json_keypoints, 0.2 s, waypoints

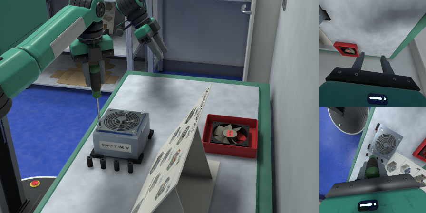R 453 -188 267, 1 1 -100, 82 58 1, 29. L 563 183 202, 57 -5 -82, 8 100 0, 50. Base. Camera 860 -1146 795, -19 84 -52, 98 22 0
{"right": {"points": [451.8, -189.1, 387.3, 432.7, -202.4, 267.1, 472.7, -174.2, 267.6]}, "left": {"points": [495.0, 189.1, 300.5, 566.2, 218.3, 202.0, 560.6, 148.2, 202.2]}, "base": [0.0, 0.0, 0.000]}

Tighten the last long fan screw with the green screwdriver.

{"right": {"points": [451.6, -188.2, 386.9, 448.2, -196.6, 266.9, 457.6, -178.9, 267.0]}, "left": {"points": [495.0, 188.9, 300.5, 566.2, 218.1, 201.9, 560.5, 148.0, 202.2]}, "base": [0.0, 0.1, 0.000]}
